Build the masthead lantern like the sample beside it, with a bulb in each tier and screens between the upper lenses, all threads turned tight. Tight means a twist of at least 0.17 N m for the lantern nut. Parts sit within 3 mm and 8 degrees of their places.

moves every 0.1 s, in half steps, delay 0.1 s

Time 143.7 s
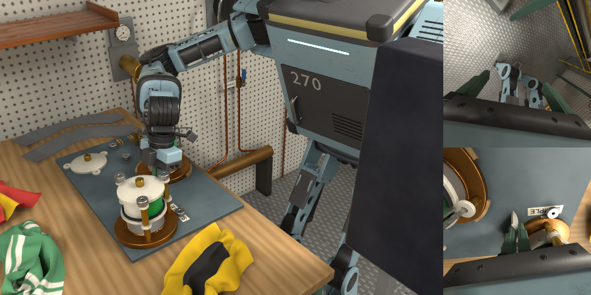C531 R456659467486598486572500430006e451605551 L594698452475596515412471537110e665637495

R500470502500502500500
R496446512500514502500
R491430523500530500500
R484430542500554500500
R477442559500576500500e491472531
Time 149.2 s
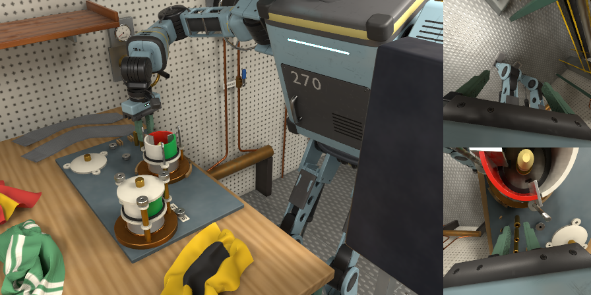C531 R439652526500600500439500420028e459585599 L594698452475596515412471537110e665637495

R500526500
R500530500
R498526500
R500516500
hold
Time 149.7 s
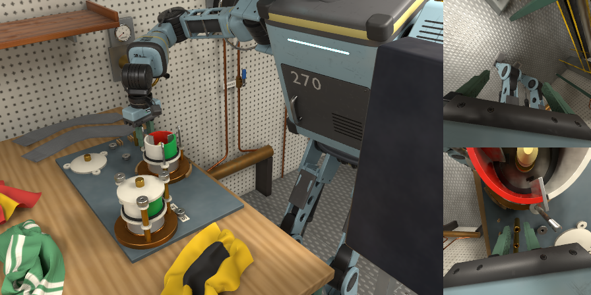C531 R439658526500600500439500421028e459587599 L594698452475596515412471537110e665637495

R500500500
R500500500500500500481
hold
hold
hold
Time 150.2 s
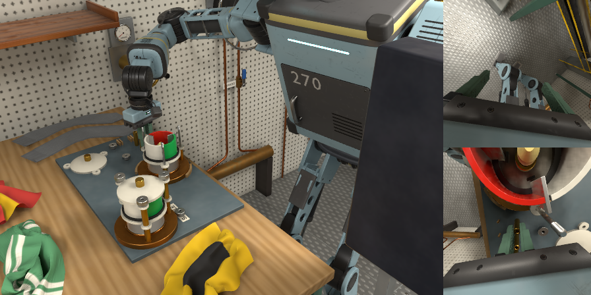C531 R439658526500600500439500420013e459587599 L594698452475596515412471537110e665637495

hold
R500500500500500500496
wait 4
R500488500
R500470500
R500444500
R500422500
R498406500
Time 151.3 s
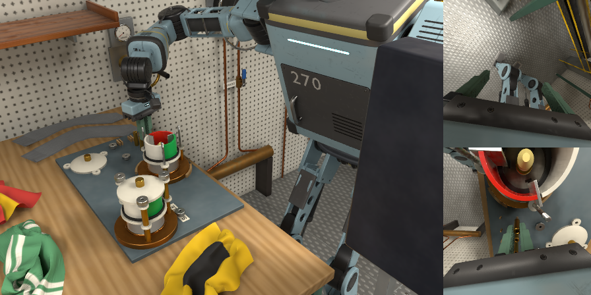C531 R439650526500600500439500420013e459585599 L594698452475596515412471537110e665637495

R501402496
R503406478500494500500
R506418458500488500500e476496460
R507442442500484500500e468506441
R507464438500484500500
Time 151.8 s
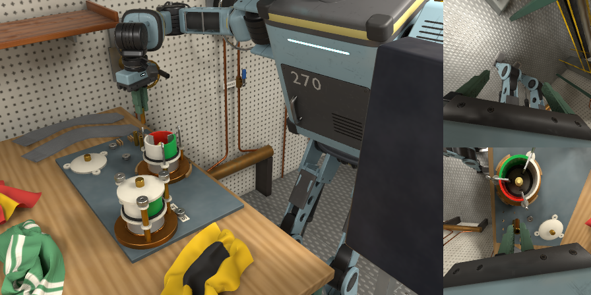C531 R440626520499600499444499417013e457582597 L594698453475596515412471537110e665637495

R507490454500488498500
R503506478500494500500
R501508494
R500504498
hold
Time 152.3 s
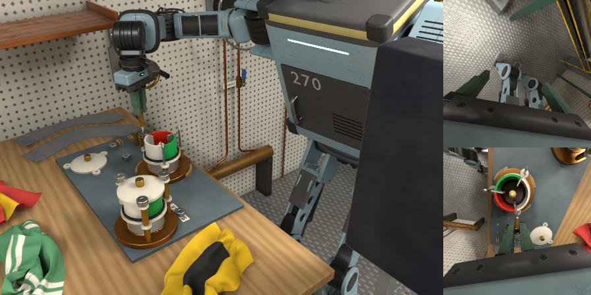C531 R441624512500600500450500413013e452584587 L594698453475596515412471537110e665637495

hold
hold
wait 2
R500504500
R500508500
R500510500
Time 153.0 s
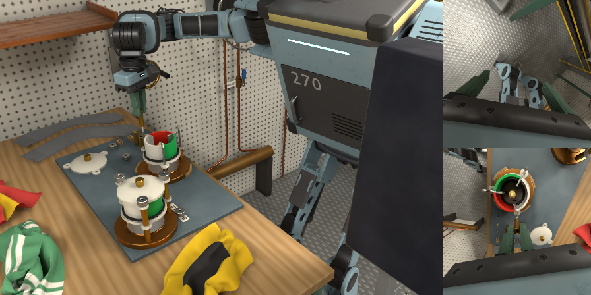C531 R441625512500600500450499413013e452584587 L594698452475596515412471537110e665637495

R500510500
R500510500
R500510500
R500510500
R500508500
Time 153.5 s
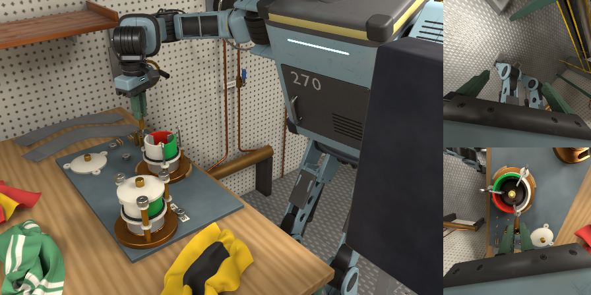C531 R441628512500600500450500413013e453585587 L594698452475596515412471537110e665637495

R500508500
R500510500
R500510500
R500510500
R500508500
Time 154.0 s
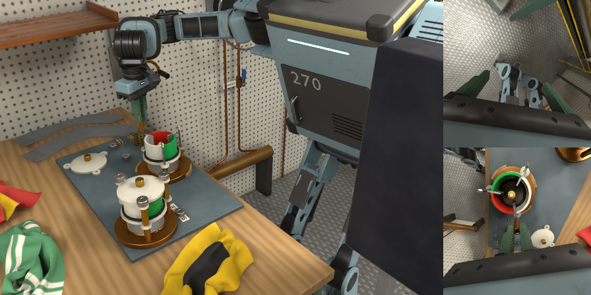C531 R441630512500600500450500413013e453586588 L594698452475596515412471537110e665637495

R500506500
R500506500
hold
hold
hold
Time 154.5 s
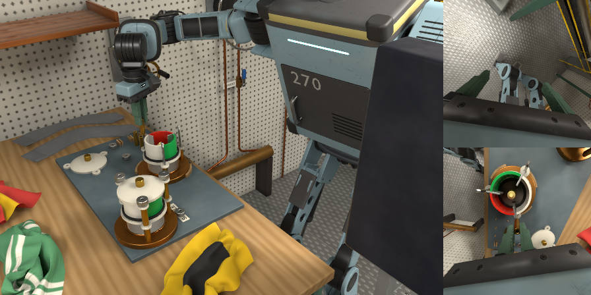C531 R441632512500600500450499413013e453586588 L594698452475596515412471537110e665637495

R500512500
R500526500
R500542500
R500548500
R500540500
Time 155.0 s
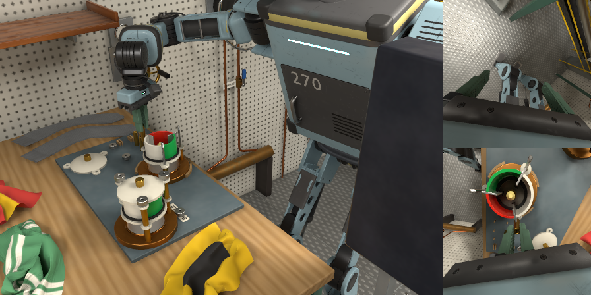C531 R440639512500600500450500413013e453588588 L594698452475596515412471537110e665637495

R500528500500500500510
R500514500
hold
R500500500
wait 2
R500486500
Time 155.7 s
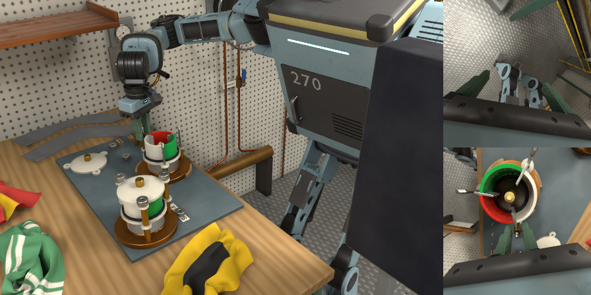C531 R440644512500600500450500413023e454590588 L594698452475596515412471537110e665637495

R500470502
R496446512500496500500
R490436525500492500500
R480468552500482500500
R472514577500474500505
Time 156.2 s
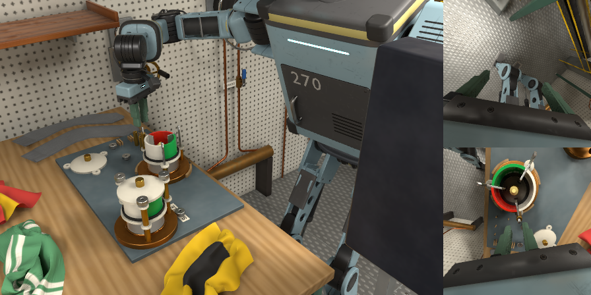C531 R439632516500600499454499411023e454586590 L594698452475596515412471537110e665637495

R471544585500472500500
R472554577500474500500
R483562550500482500500
R493564523
R497552508502498500500
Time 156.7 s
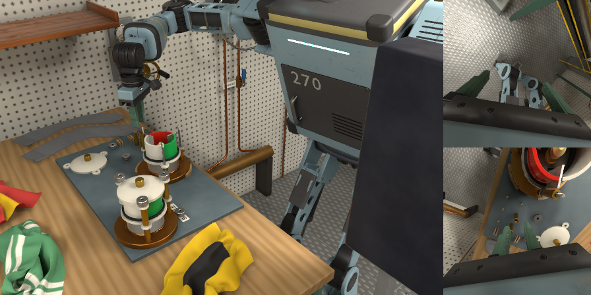C531 R433646533500600499474499403028e462580604 L594698453475596515412471537110e665637495

R500534502
R500516500
hold
hold
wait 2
R502514498
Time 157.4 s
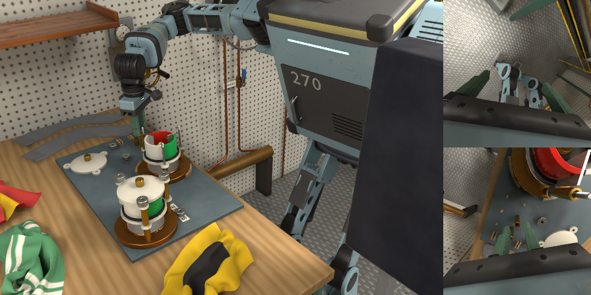C531 R433652534500600500474500403028e462582604 L594698452475596515412471537110e665637495

R502528498
R500532500
R498526502
R500516502
hold
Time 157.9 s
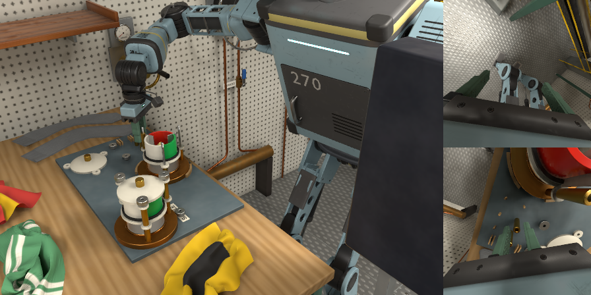C531 R433658534500600500474500403028e461584603 L594698452475596515412471537110e665637495

hold
R500500498498500500481
hold
hold
hold
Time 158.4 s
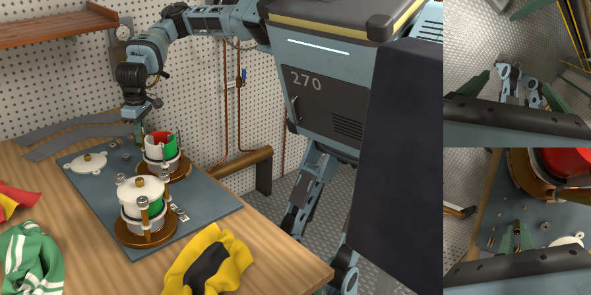C531 R433659534500600499474499403013e461584603 L594698452475596515412471537110e665637495

hold
R500500502500500500495
R500500502500500500504
R500500500
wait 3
R500484500
R500466498
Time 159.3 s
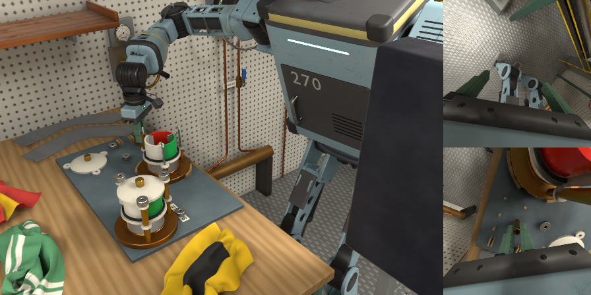C531 R433659534500600499474499403013e461584603 L594698452475596515412471537110e665637495

R502438498500498500500
R507416495500492500500
R522404485500480500500
R540410476500468500500
R562426465500454500500
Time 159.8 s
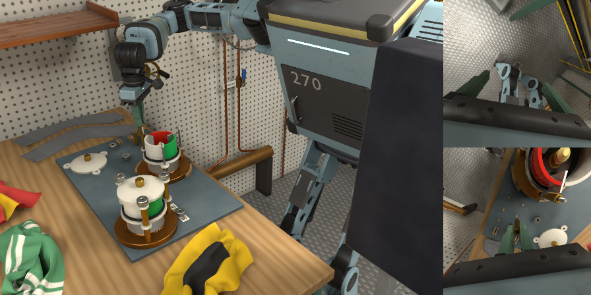C531 R435641532500600499481499402013e462580605 L594698453475596515412471537110e665637495

R575444455500442498500e482502473
R585458448500434498500
R587466446500430500500
R584474452500434500500
R573478458500444500500
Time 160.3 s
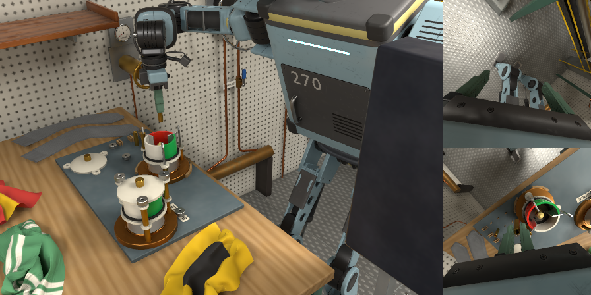C531 R455626521499600500535500406013e457581597 L594698452475596515412471537110e665637495

R547492473500464498500
R524506485500482498500
R509508493500492498500
hold
hold
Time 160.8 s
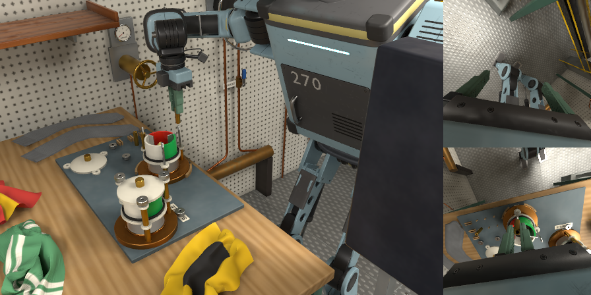C531 R466625514500600500561500421013e453585588 L594698453475596515412471537110e665637495

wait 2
R500502502
R500504502
R500508500
R500510500
R502510500
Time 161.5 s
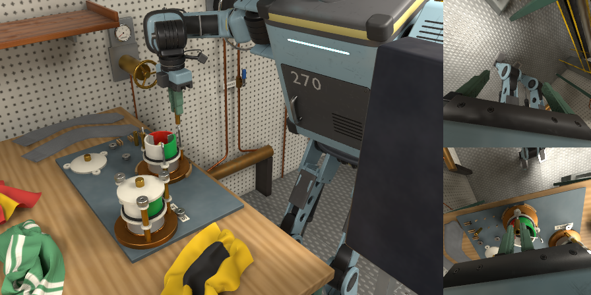C531 R466625514500600500561500421013e453585589 L594698453475596515412471537110e665637495

R502510500
R500508500
R498506500
R500504500
hold
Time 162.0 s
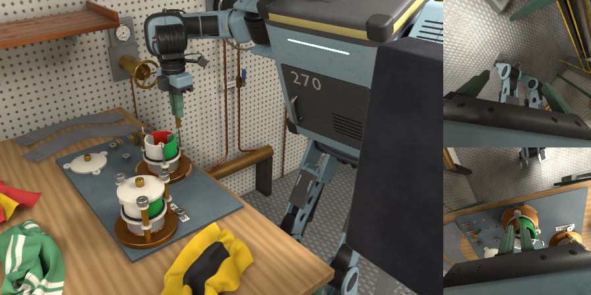C531 R466628514500600500561500421013e453586589 L594698452475596515412471537110e665637495

hold
hold
R500510500
R500522500
R500536502
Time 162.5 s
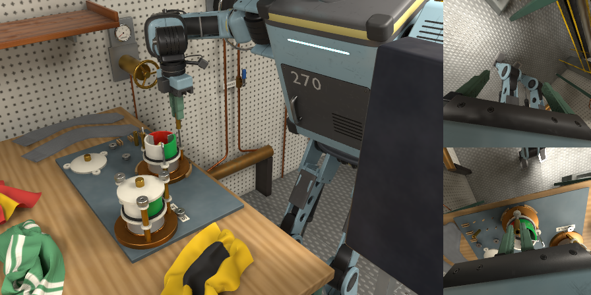C531 R466630514500600500561500421013e454586589 L594698452475596515412471537110e665637495

R500546500
R500550500
R500546500
R500536500
R500526500500500502510
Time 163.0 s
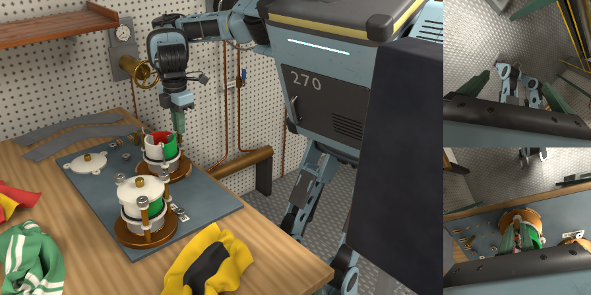C531 R466642514500600500561500421013e455589590 L594698452475596515412471537110e665637495

R500512500
R500504500500500500500
hold
hold
R500500500
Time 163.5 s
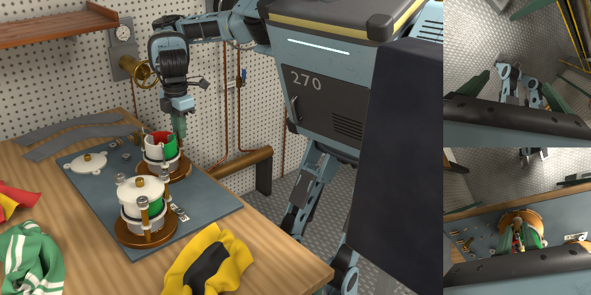C531 R466644514500600500561500421023e455590590 L594698452475596515412471537110e665637495

hold
hold
R500486500
R498468500500502500500
R496440501500506500500
R489424508500516500500
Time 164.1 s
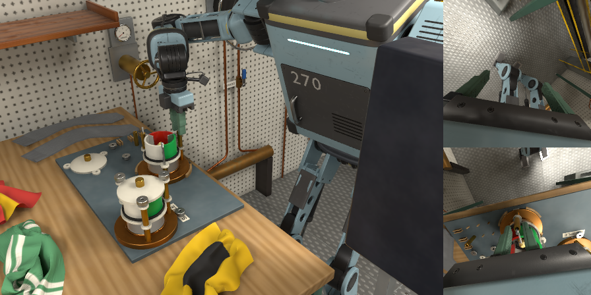C531 R466639514500600500560500420023e455589590 L594698452475596515412471537110e665637495

R464450525500546500500
R441492542500578500500
R428526550500594500500
R426540552500598500505
R426546552500598500500
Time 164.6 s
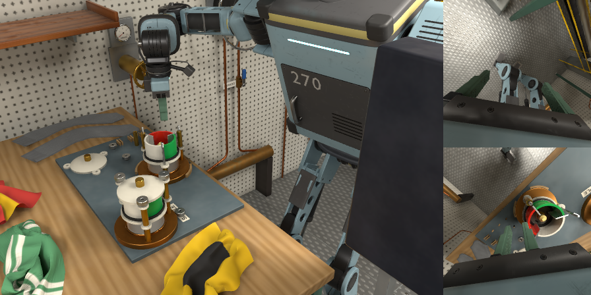C531 R453634523500600500505500400023e458583599 L594698453475596515412471537110e665637495

R426546552500598500500
R428546552500598500500
R430544552502596500500
R434540547502588502500
R444536540500576502500
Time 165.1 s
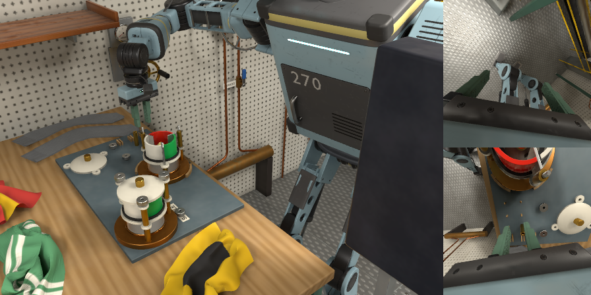C531 R434646537501600500425500434028e464579607 L594698453475596515412471537110e665637495

R462530527500550500500
R482522513500524500500
R495512503500508502500
hold
hold
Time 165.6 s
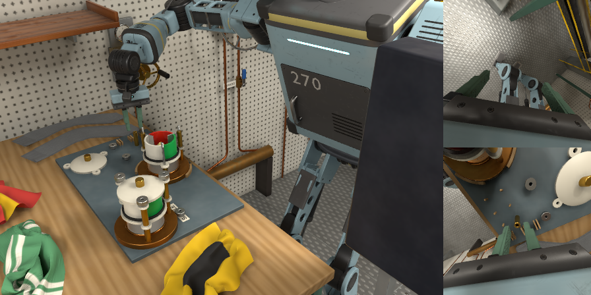C531 R427652542500600499408499462028e464579607 L594698452475596515412471537110e665637495

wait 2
R498512500
R498526500
R500532500
R500526500
R500516500
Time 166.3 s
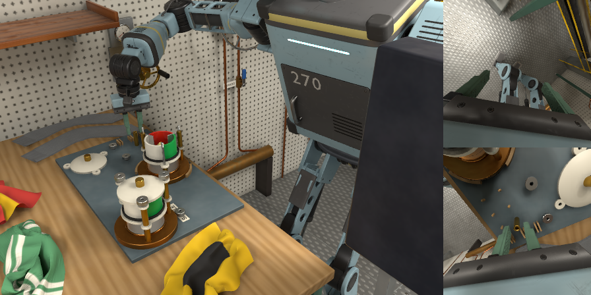C531 R427656542500600499408499461028e464580606 L594698452475596515412471537110e665637495

hold
hold
R500500500500500500481
hold
hold
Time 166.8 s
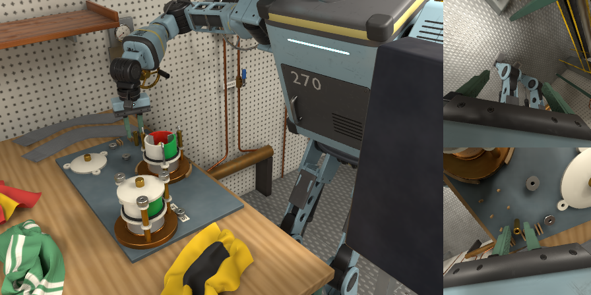C531 R427658542500600499408499461026e463581606 L594698452475596515412471537110e665637495

hold
hold
R500498500500500500495
R500498500500500500504
hold
R500500500
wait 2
R500488500
R500470500
R500442500
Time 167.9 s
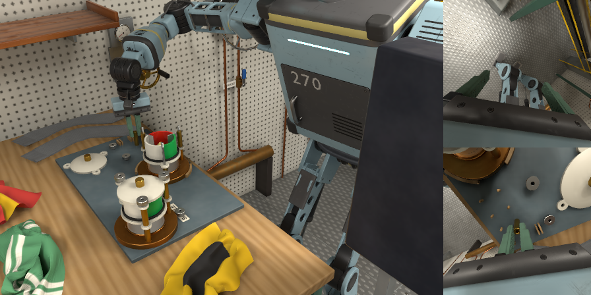C531 R427658542500600499408499461013e464581606 L594698452475596515412471537110e665637495

R501420496
R506406489
R516406476
R527416455
R535432439e473514466
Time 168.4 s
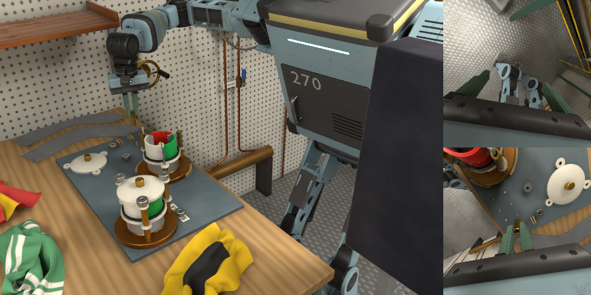C531 R428637539499600499408499461013e465576608 L594698453475596515412471537110e665637495

R544452424500500498500
R549464416
R553474415
R551476415
R551478413
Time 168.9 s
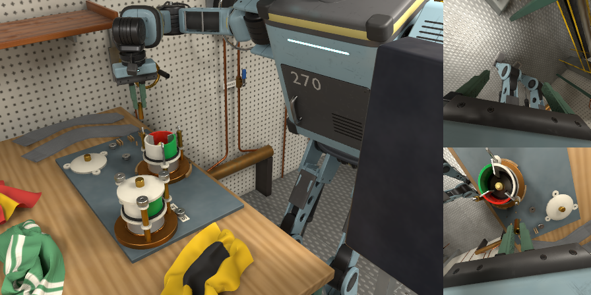C531 R440624520500600500408500461013e456582594 L594698452475596515412471537110e665637495

R551478413e469516410
R553478413e473500411
R551482417e477492412
R542504431e486502427
R532526450e493514448
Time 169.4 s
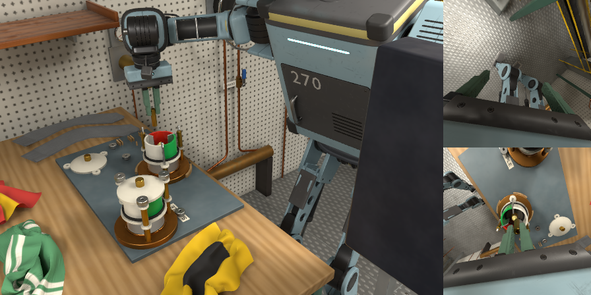C531 R454618497500600500408500461013e447585571 L594698452475596515412471537110e665637495

R516532474
R507530491
R500514498
hold
hold
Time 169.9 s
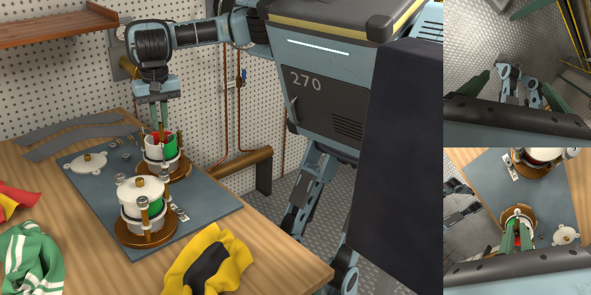C531 R458624490500600499408500461013e447588564 L594698453475596515412471537110e665637495

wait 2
R500502500
R500504500
R500508500
R500510500
R500510500
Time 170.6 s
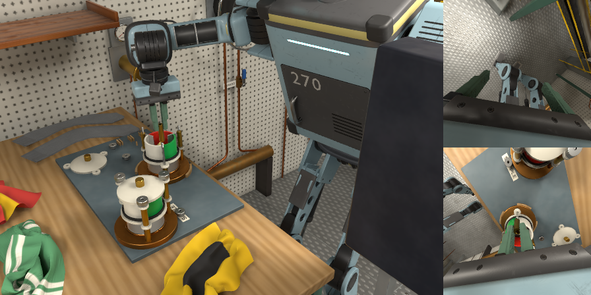C531 R458625489500600499408500461013e447589564 L594698452475596515412471537110e665637495

R500510500
R500510500
R500508500
hold
hold
